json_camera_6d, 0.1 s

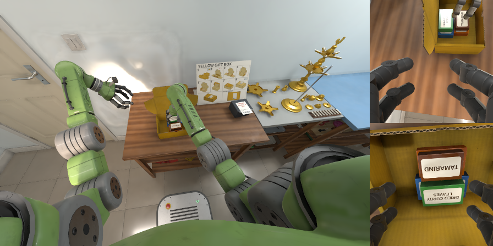R -46 -36 790, -4 40 92, -99 11 -9, 91, tips 18 -52 147, 18 55 147, -18 56 147, -18 -55 147. L -313 -127 689, 55 28 78, 22 86 -47, 44, tips 19 30 146, 18 -30 147, -18 -30 147, -18 30 147. Base. Head -8 55. Camera 1520, 0 -57 -82
{"right": {"position": [-0.046, -0.036, 0.790], "rotation": [0.136, 0.910, -0.391, -0.990, 0.109, -0.091], "gripper": 0.091, "thumb": [0.018, -0.052, 0.147], "index": [0.018, 0.055, 0.147], "middle": [-0.018, 0.056, 0.147], "ring": [-0.018, -0.055, 0.147]}, "left": {"position": [-0.313, -0.127, 0.689], "rotation": [0.803, -0.429, -0.413, 0.219, 0.857, -0.466], "gripper": 0.044, "thumb": [0.019, 0.030, 0.146], "index": [0.018, -0.030, 0.147], "middle": [-0.018, -0.030, 0.147], "ring": [-0.018, 0.030, 0.147]}, "base": [0.000, 0.000, 0.000], "head": [-0.141, 0.959]}

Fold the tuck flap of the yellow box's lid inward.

{"right": {"position": [-0.029, -0.049, 0.781], "rotation": [-0.157, 0.880, -0.448, -0.984, -0.176, -0.002], "gripper": 0.070, "thumb": [0.018, -0.043, 0.147], "index": [0.018, 0.042, 0.147], "middle": [-0.018, 0.044, 0.147], "ring": [-0.018, -0.044, 0.147]}, "left": {"position": [-0.313, -0.127, 0.689], "rotation": [0.804, -0.429, -0.413, 0.219, 0.858, -0.465], "gripper": 0.044, "thumb": [0.019, 0.031, 0.146], "index": [0.018, -0.030, 0.147], "middle": [-0.018, -0.031, 0.147], "ring": [-0.018, 0.030, 0.147]}, "base": [0.000, 0.000, 0.000], "head": [-0.141, 0.959]}
